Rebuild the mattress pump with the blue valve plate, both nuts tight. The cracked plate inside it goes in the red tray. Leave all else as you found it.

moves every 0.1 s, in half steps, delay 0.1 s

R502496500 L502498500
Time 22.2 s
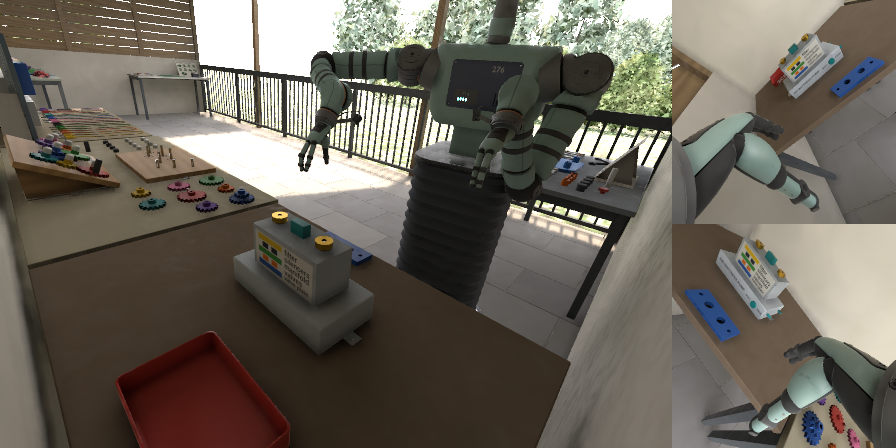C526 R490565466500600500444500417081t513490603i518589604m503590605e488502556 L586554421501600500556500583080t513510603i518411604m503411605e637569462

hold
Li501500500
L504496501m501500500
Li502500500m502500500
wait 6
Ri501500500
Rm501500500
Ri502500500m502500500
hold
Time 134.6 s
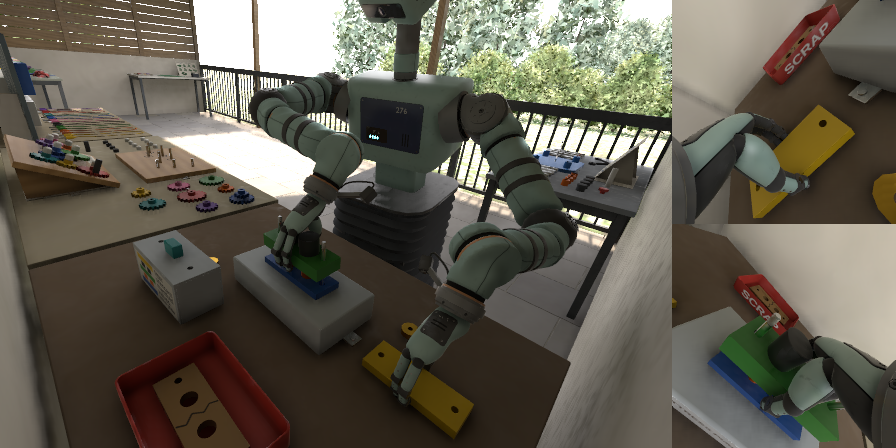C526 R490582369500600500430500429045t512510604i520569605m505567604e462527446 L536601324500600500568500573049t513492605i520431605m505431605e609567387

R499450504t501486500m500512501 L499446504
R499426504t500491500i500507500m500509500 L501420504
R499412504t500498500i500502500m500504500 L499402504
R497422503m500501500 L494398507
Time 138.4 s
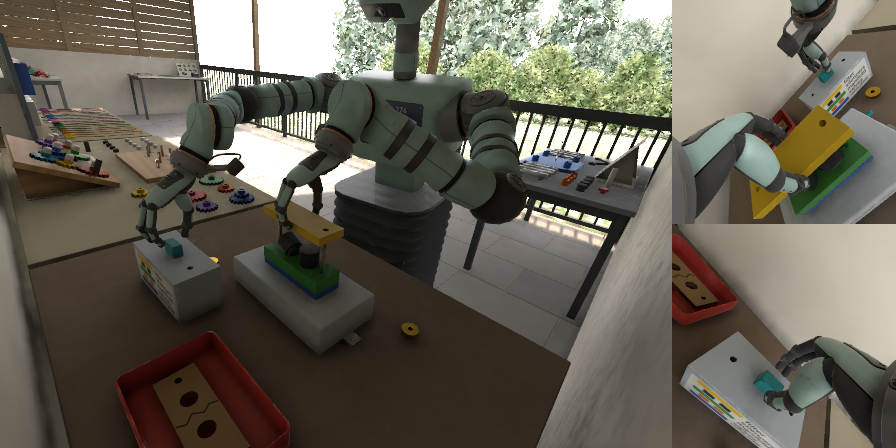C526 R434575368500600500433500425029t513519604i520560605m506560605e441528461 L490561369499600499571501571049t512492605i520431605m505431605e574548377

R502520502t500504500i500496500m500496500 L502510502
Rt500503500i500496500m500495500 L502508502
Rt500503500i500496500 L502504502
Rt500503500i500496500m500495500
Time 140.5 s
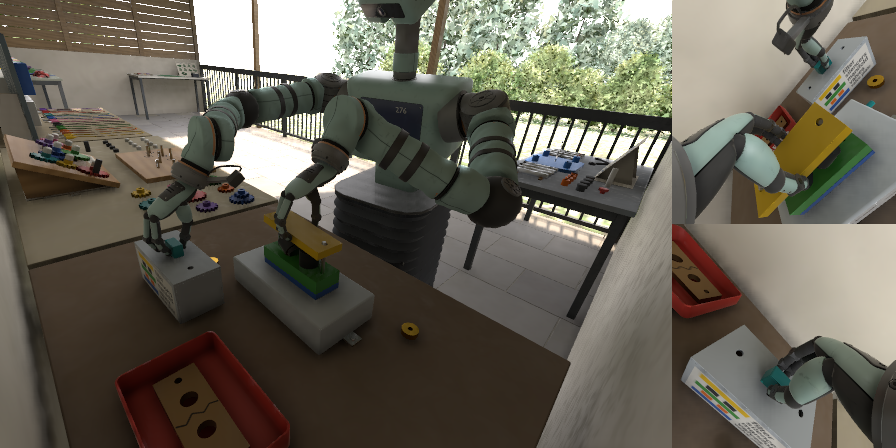C526 R434579368500600500434500425013t513526604i520551605m505551605e441531461 L490567369503600495570502572049t512492604i520431606m505431606e574551378

hold
Lt502483498
hold
hold
L502508502
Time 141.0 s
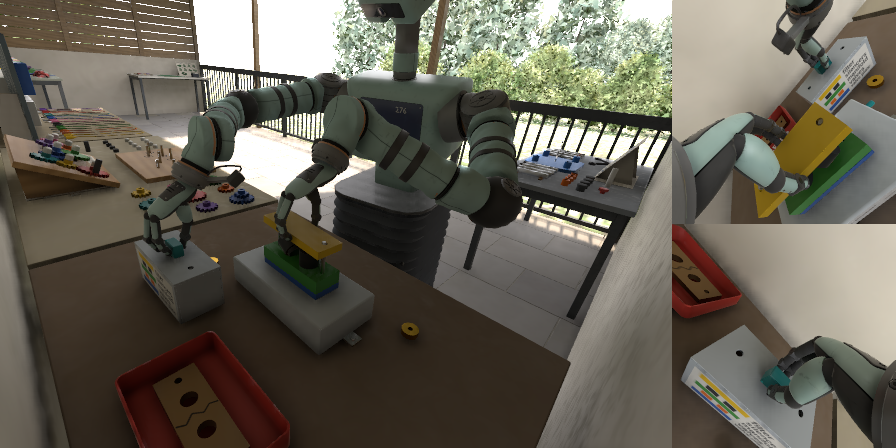C526 R434579368500600500434500425013t513526604i520551605m505551605e441530461 L490567369503600494570502572049t513492604i520431606m505431606e574551378

L502518502t501487499i500507499m500506499
L503514503t500496500i500502500m500502500
L502506502t500501500i500499500m500499500
Lt500502500i500499500m500499500
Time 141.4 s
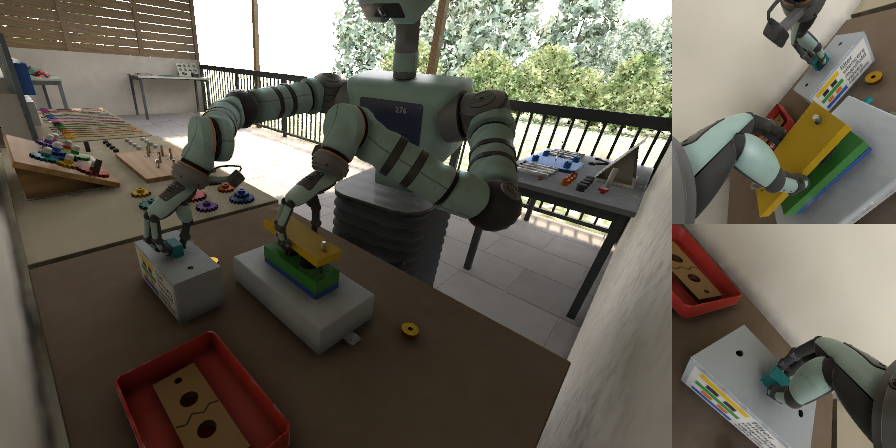C526 R434579368500600500434500425013t513526604i520551605m505551605e441530461 L490570369503600495570502572050t513493604i520430606m505430606e575552379

R502492502 Lt500502500i500498500m500498500
R502472502 Lt500502500i500498500m500498500
R502446502e501470496 L502494502t500505500i500495500m500494500
R501420504 L503472503t500507500i500493500m500492500
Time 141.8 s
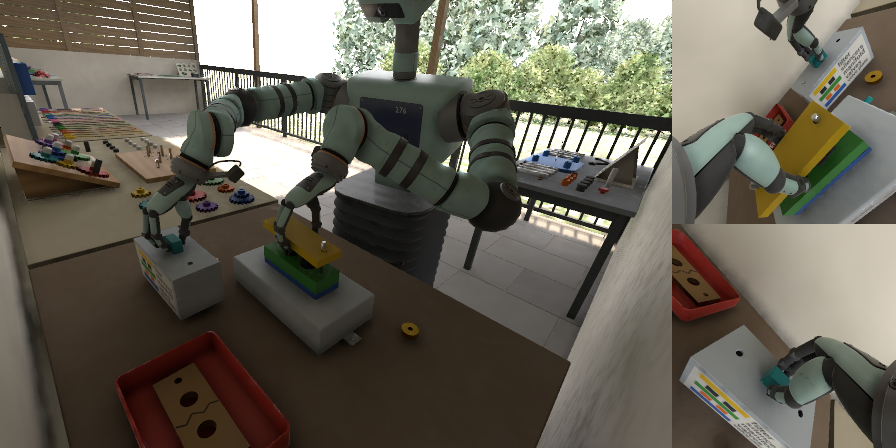C526 R434576368500600500433500425013t513526604i520552605m505551605e441529461 L490570369503600495570502572055t513495604i520427606m506427606e575553379

R503400503 L503448503
R509398504 L503438503t500503500
R520406504 L508440500t500496500i500502500m500503500
R536420502 L520460494t500490500i500508500m500509500e506486493
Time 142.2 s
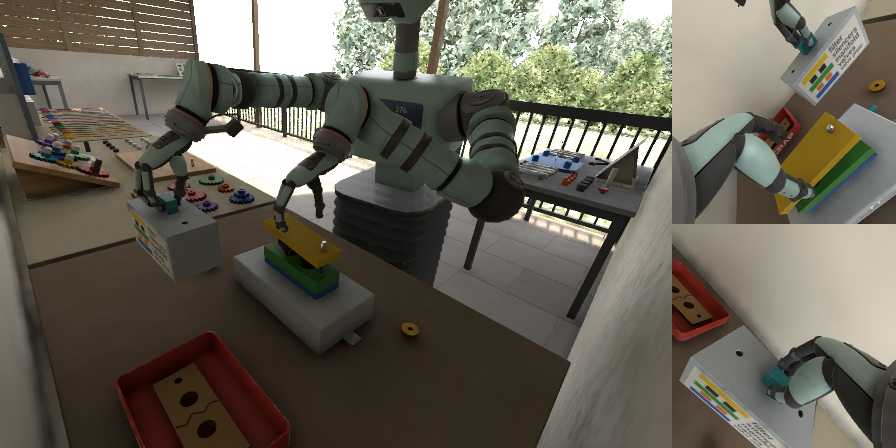C526 R435556368500600499433500425013t513526604i520552605m505551605e440519461 L490560369503600494570502572068t513501604i520421606m506420606e573547377

R553434503 L537482488500502500500t500488500i500511500m500511500
R573450504502502500500 L560502478502504500500t500493500i500506500m500507500
R589462503 L580514470504504501500t500495500i500501500m500502499
R600470503500502500500 L592522465504504501500t500499500i500501500m500502500
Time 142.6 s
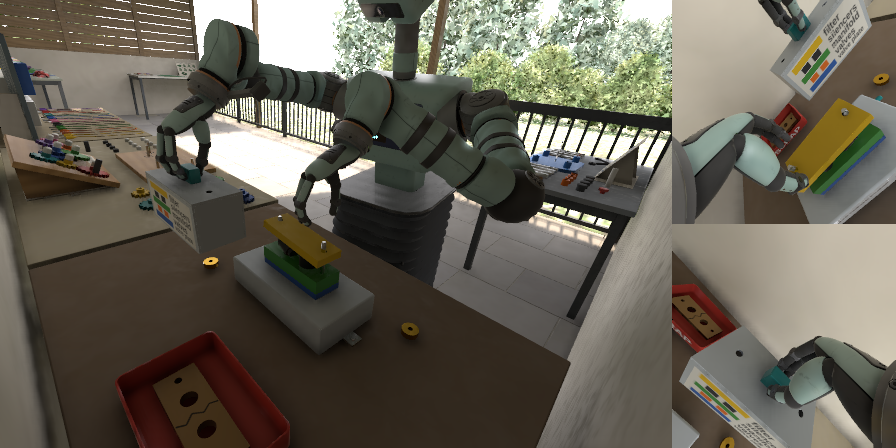C526 R448543368500600500433500426013t513526604i520552605m505551605e443511459 L500558365502600495571502570047t513490605i520431606m506430606e580546375

R604474502500504500500e539472474 L596524464502504500500t500499500m500502500e596530513
R603478504 L594524463502504500500t500493499i499504499m500505499
R601478506500502500500 L590528464504504501500t500498500i500503500m500503500
R597480505500502500500 L581536468504504501500t500494500i500503500m500503500
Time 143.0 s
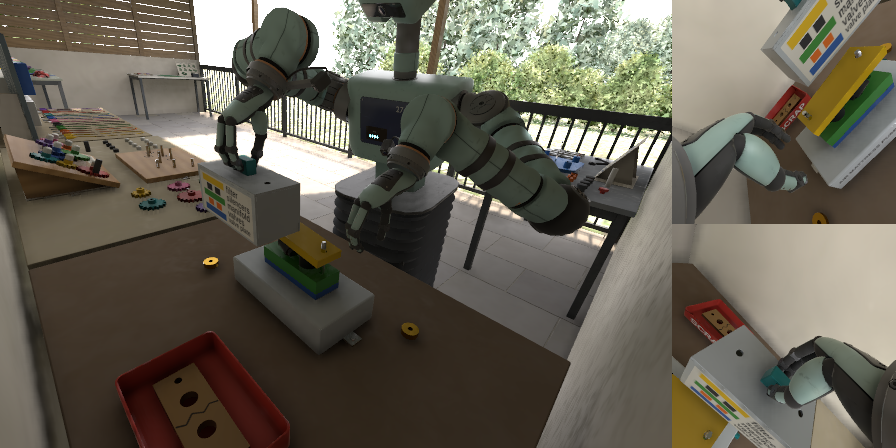C526 R470538369500600500431500427013t513526604i520552605m505551605e451505453 L521564356501600498573501568040t513487604i520433605m505434605e602552377

R587482505 L571544475502504500500t500501500i500501500m500500501e565532532
R567492504 L558554480m500499500
R544506504 L547564484500502500500m500499500
R523528505 L531572488
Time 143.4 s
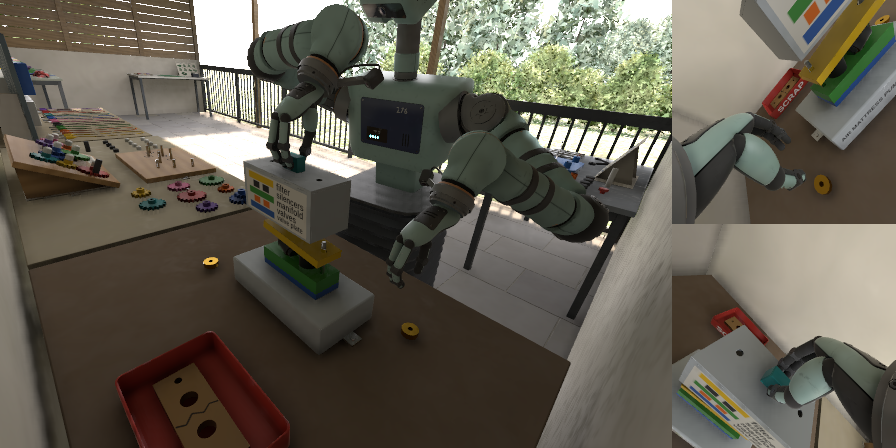C526 R488537369499600500431500428013t513526604i520552605m505551605e461501448 L536575350500600500575500566039t513486604i520434605m505434605e618558384

R509552504 L520574494t500501500
R502572502500502498500 L511562498
R499582504t500514496m500492496 L504544501e495530521
R499568504 L500522502
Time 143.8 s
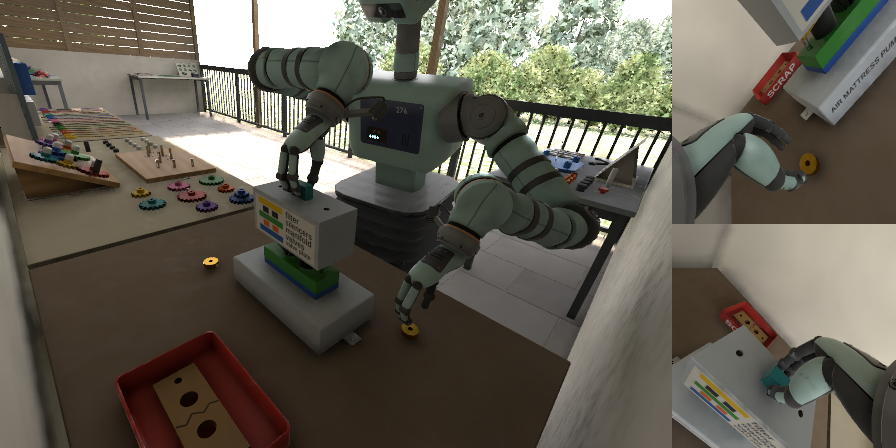C526 R490550369500600500430500428013t513526604i520552605m505551605e462507447 L540591348500600500576500565040t513487604i520434605m505434605e623566392

R499546504 L499504504
R499522504
hold
R499496504
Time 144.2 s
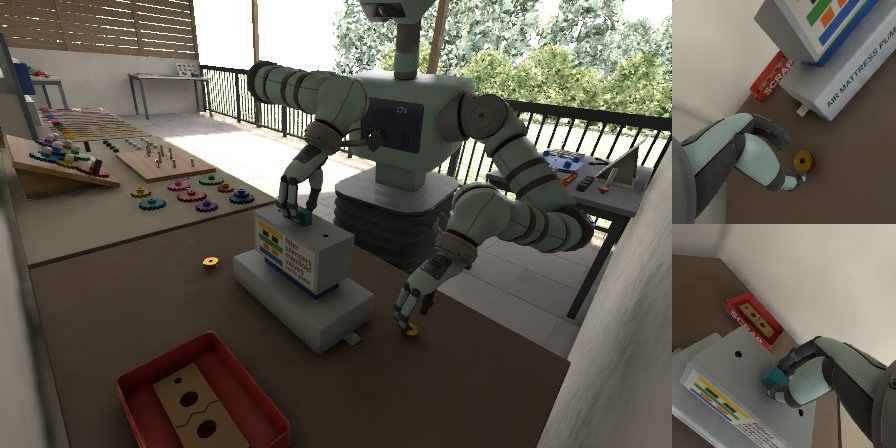C526 R490560369500600500430500428013t513525604i519551605m506551605e461513446 L540593348500600500575500566040t513487604i520434605m505434605e623568394

hold
hold
hold
hold
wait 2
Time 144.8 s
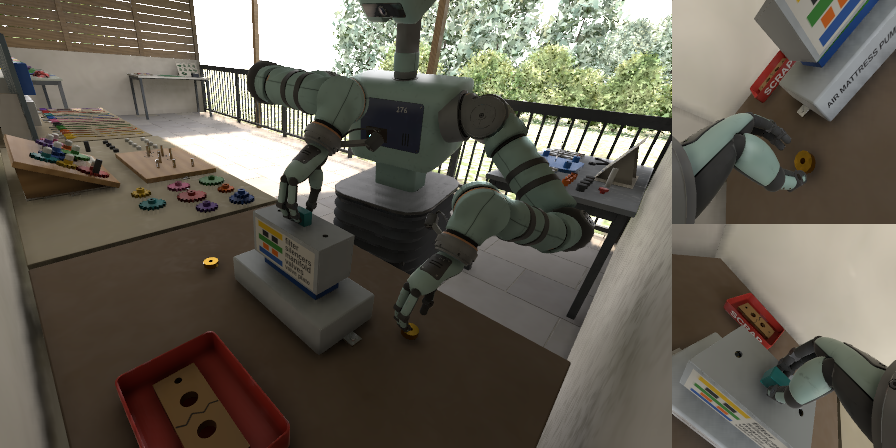C526 R490560369500600500430500428013t513525604i519551605m506551605e461513446 L540593348500600500575500566040t513487604i520434605m505434605e623568393

R499496504 L497496503
hold
R497496503
hold
hold
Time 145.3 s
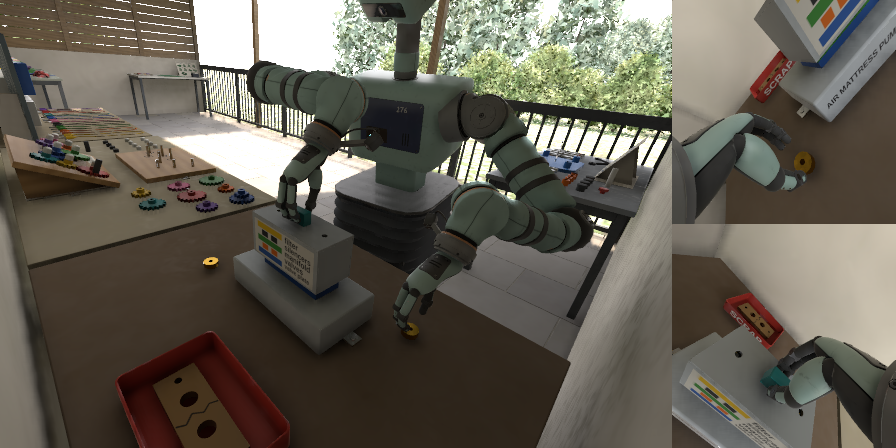C526 R490560369500600500430500428013t513525604i519551605m506551605e461513446 L540593348500600500575500566040t513487604i520434605m505434605e622568393

R501498504
R502502502500502500500
R500506502
R499510504
R499512504
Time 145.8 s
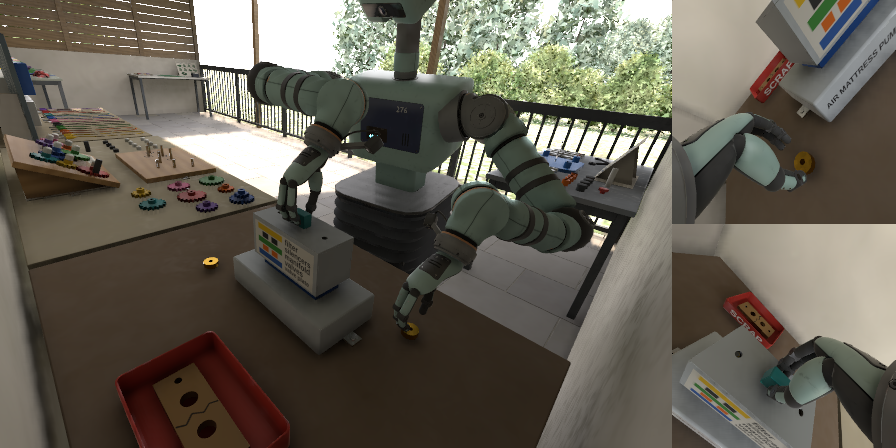C526 R490561369500600500430501429013t513525604i519551605m506551605e461514446 L540593348500600500575500566040t513487604i520434605m505434605e622568393

R501512504
R502506502
R503500503
R501498506
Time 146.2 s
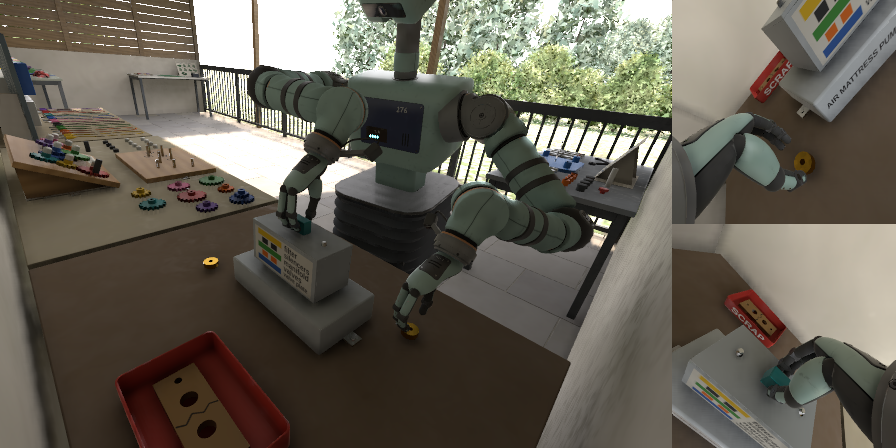C526 R490564368500600500429501429013t513525604i520551605m506551605e461516446 L540593348500600500575500566040t513487604i520434605m505434605e622568393

R498498508
R497500505
R495500503
R498500502
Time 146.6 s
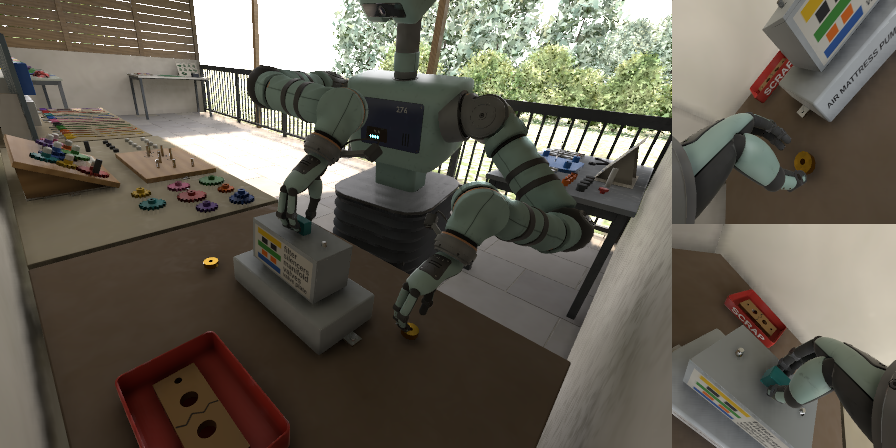C526 R490564369500600500430500429013t513526604i520551605m506551605e461516446 L540593348500600500575500566040t513487604i520434605m505434605e622568393

R502500500
R501502504t501515495
R501502506
R499502506
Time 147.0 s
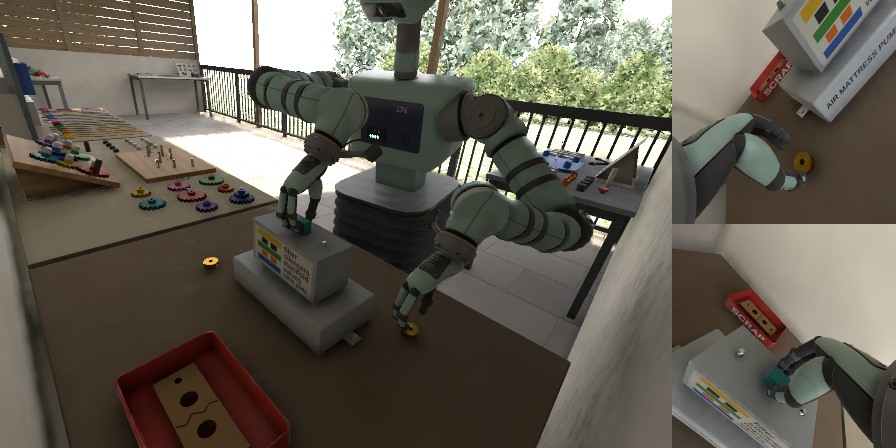C526 R490564369500600500429500429013t513526604i520551605m506551605e461516446 L540593348500600500576500566040t513487604i520434605m505434605e622568393

hold
R499502504
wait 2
R499500504498500498500
R497496505499500496500
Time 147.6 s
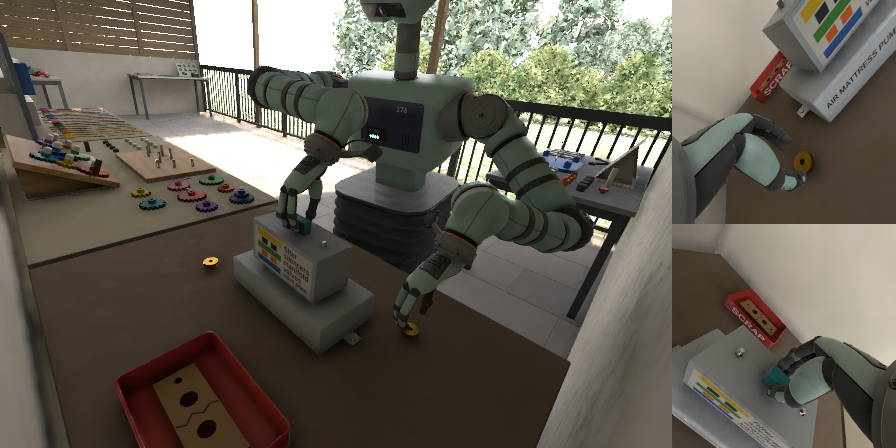C526 R490564369500600500430500429013t513526604i520551605m506551605e461516446 L540593348500600500575500566040t513487604i520434605m505434605e622568393

R497494505499500496500
R499492506499500496500
hold
R499496504
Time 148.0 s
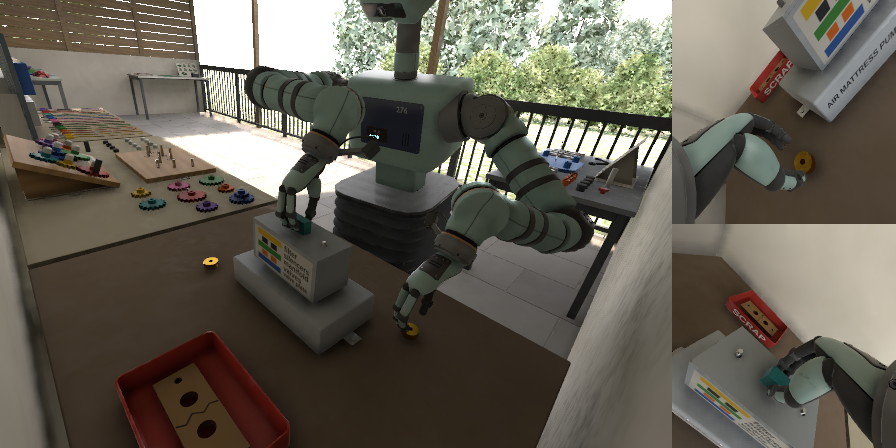C526 R490563369504600499430502429013t513526604i520551605m506551605e460516447 L540593348500600500575500566040t513487604i520434605m505434605e622568393

R501498504
R503498505
R501500506
R498500508
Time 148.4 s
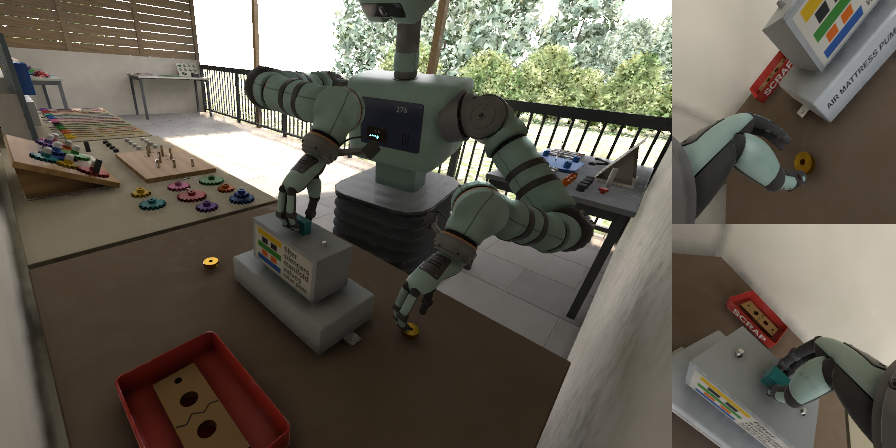C526 R490564369503600499430502429013t513526604i520552605m506552605e460516447 L540593348500600500575500566040t513487604i520434605m505434605e622568393

R497500505
R496500501
R500502502
R503502505
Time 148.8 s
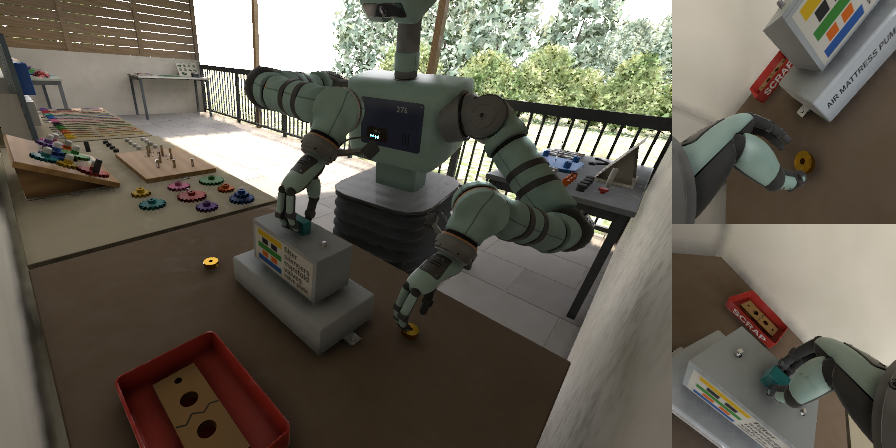C526 R490564369504600499430502429013t513526604i520552605m506551605e460516447 L540593348500600500575500566040t513487604i520434605m505434605e622568393

R501502506
R498504508
R499504506
R499504504
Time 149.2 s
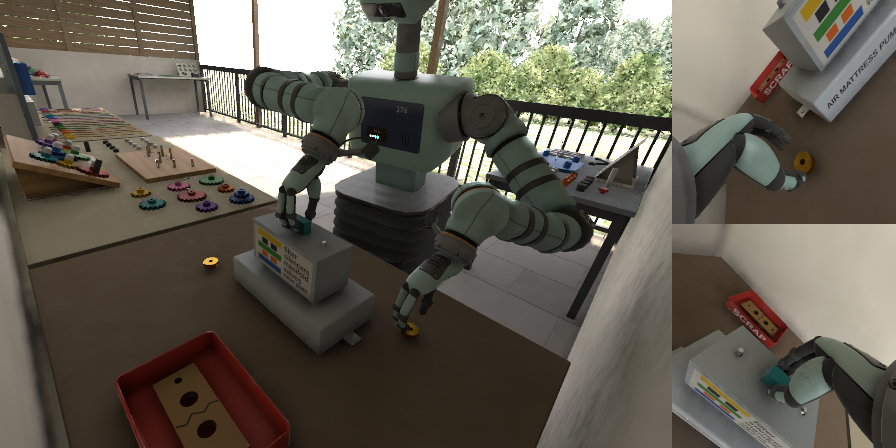C526 R490564369504600499430502429013t513526604i520552605m506552605e459516447 L540593348500600500575500566040t513487604i520434605m505434605e622568393

hold
hold
hold
R499498504498500498500
R499492506497498495500
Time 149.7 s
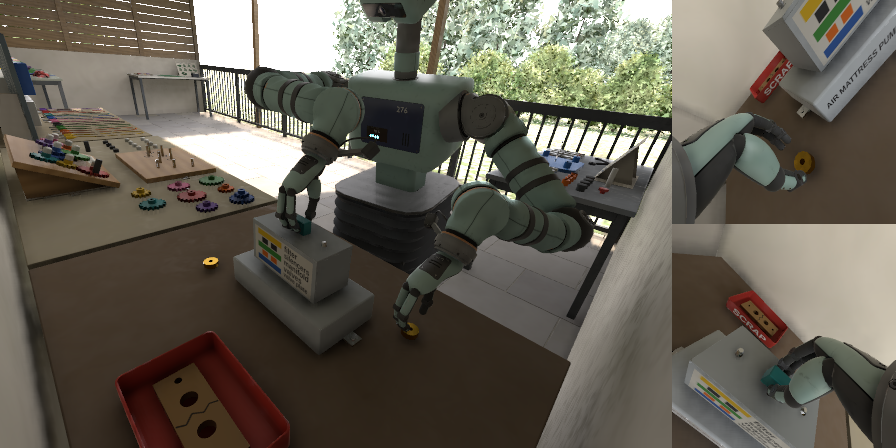C526 R490564369504600499430502429013t513526604i520552605m506552605e460516447 L540593348500600500575500566040t513487604i520434605m505434605e622568393

R499492506
R499494506498500500500
R503496505
R505498503
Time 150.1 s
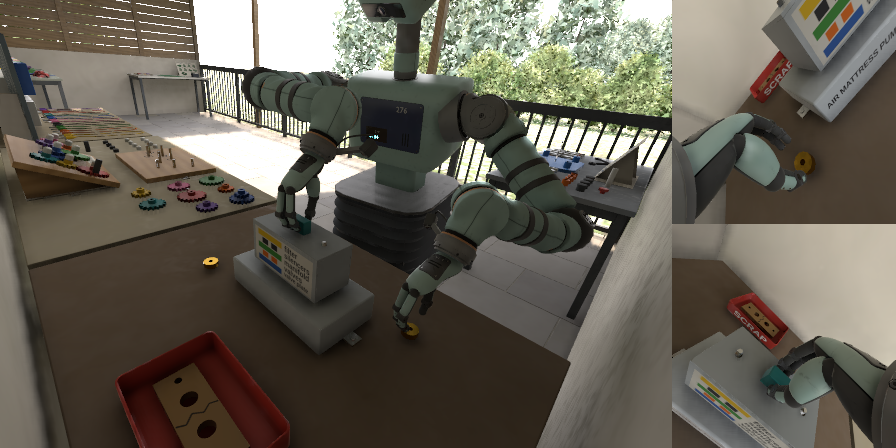C526 R490564369506600497430502428013t513526604i520552605m506552605e458516447 L540593348500600500575500566040t513487604i520434605m505434605e622568393

R501500506
R496500509
R495500505
R496500501
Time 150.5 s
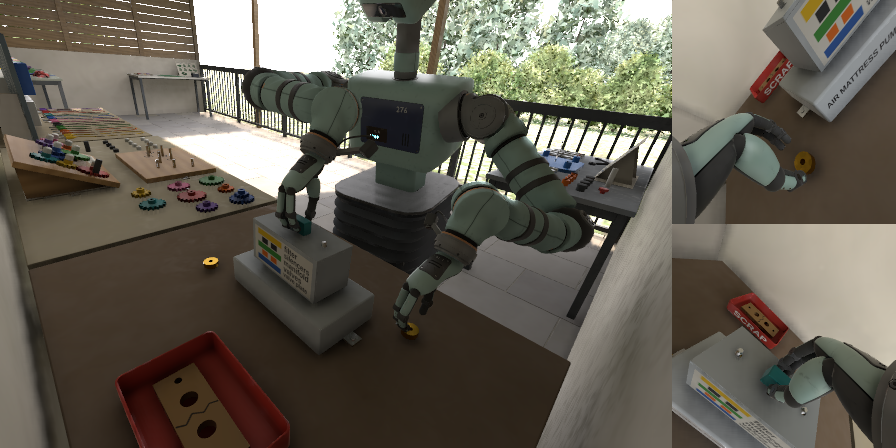C526 R490564369505600497430502428013t514526604i520552605m506552605e458517448 L540593348500600500575500566040t513487604i520434605m505434605e622568393

R500502502
R503502505
R501502506
R498504510
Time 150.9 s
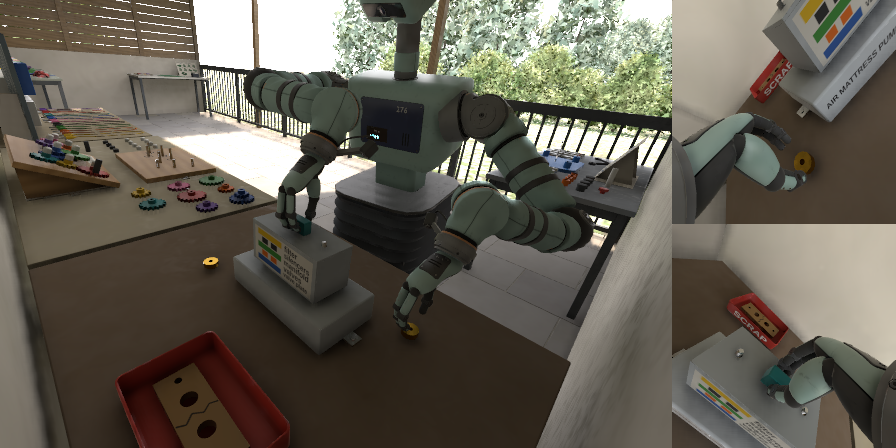C526 R490564369505600497430501429013t513526604i520552605m506552605e458517447 L540593348500600500576500566040t513487604i520434605m505434605e622568393

R498504508
R499504504
R499504504
hold
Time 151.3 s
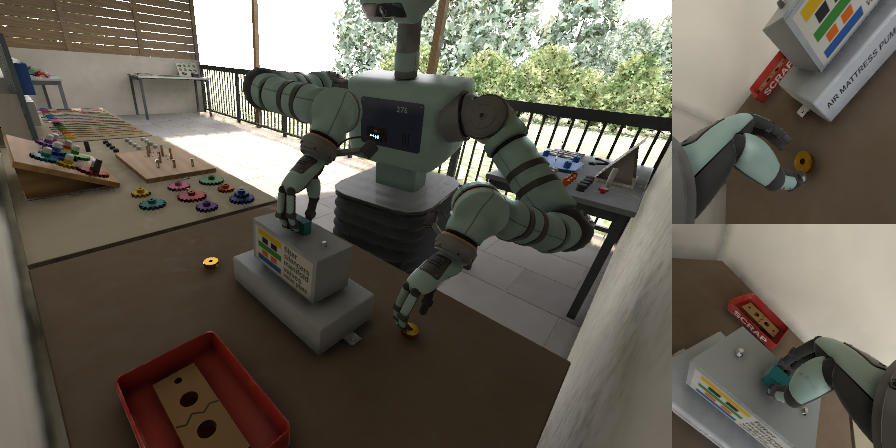C526 R490564369505600497430501428013t514526604i520552605m506552605e458517447 L540593348500600500575500566040t513487604i520434605m505434605e622568393

hold
R499482504
R499456504
R499430504
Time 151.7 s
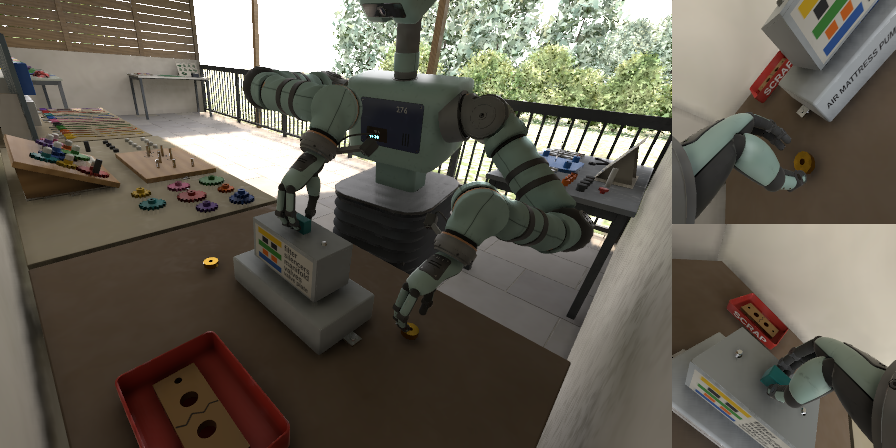C526 R490562369505600497430502428013t513526604i520552605m506552605e458516447 L540593348500600500575500566040t513487604i520434605m505434605e622568393

R501418506
R501416506
R501416504 L502492502
R500420502 L500474502
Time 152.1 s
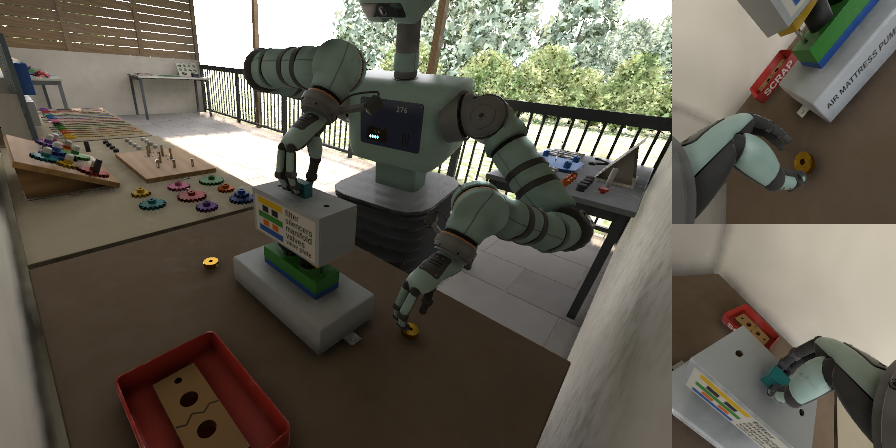C526 R490545369506600497430502428013t513526604i520552605m506552605e459507448 L540592349500600500575500566040t513487604i520434605m505434605e622568393

R498426502 L495450503
R491442504 L488428508
R485464505 L479416512t500503500i500497500m500497500
R469490503 L466418517t500508500i500492500m500492500
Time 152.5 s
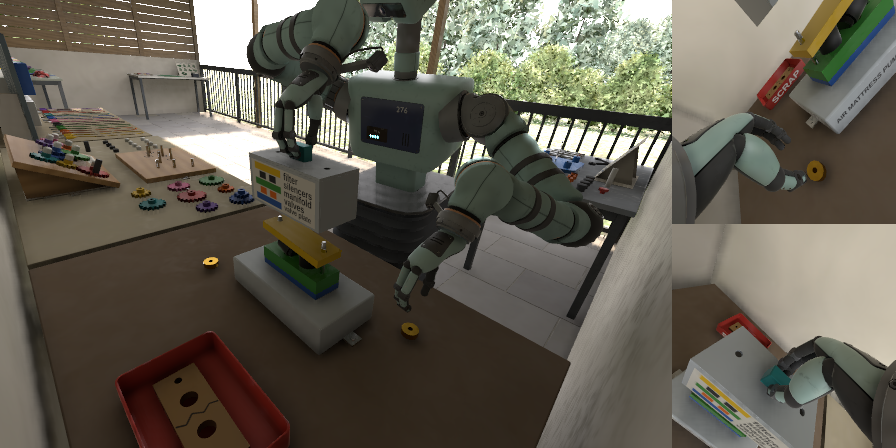C526 R489531369506600497430502429013t513526604i520552605m506552605e461499449 L538581349500600499575500566040t513487604i520434605m505434605e622563389

R452510502498500498500 L453426520502498500500t500514500i500487500m500487500
R432528502 L441436526i500489500
R418538503 L430446532500498500500t500507500e427476468
R411544503 L418454537500496500500e414482473
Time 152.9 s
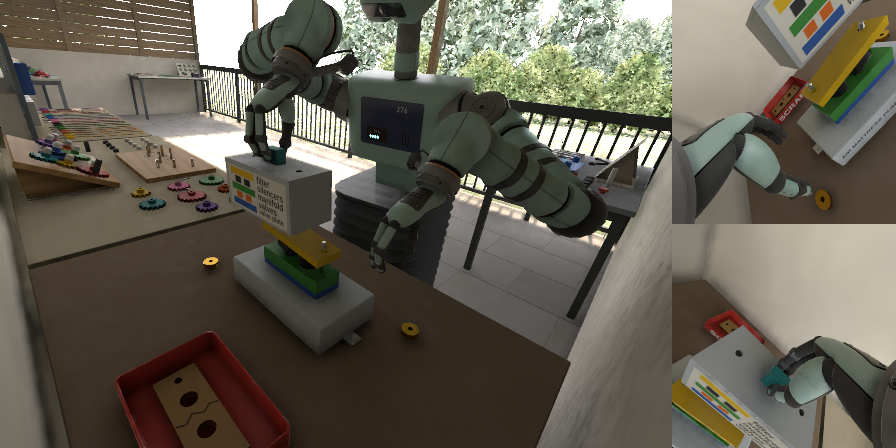C526 R477535369507600497430502428013t513526604i520552605m506552605e455502452 L527566354500600500575500567065t512500604i520422605m506422606e613554381

R409544503498500500500 L409460542500496500500e405480477
R409544503 L407464541500496500500e401478483
R411544503498500500500 L409466542500496502500
R411544503 L416472539
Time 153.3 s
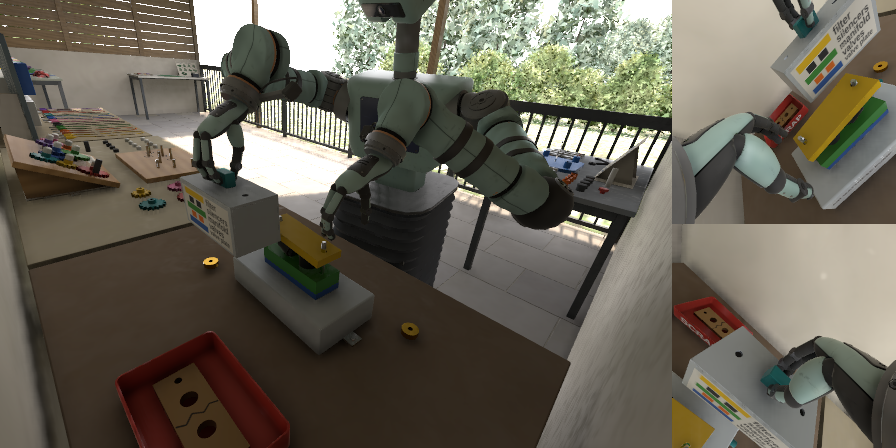C526 R457546368507600496430502428013t513526604i520552605m506552605e445511457 L507558362501600500572499569068t512501604i520421605m506421605e593548375

R416546502 L427480533500498502500
R426552502498500500500 L445500525
R440560501 L463520519500498500500
R459568501 L481530512
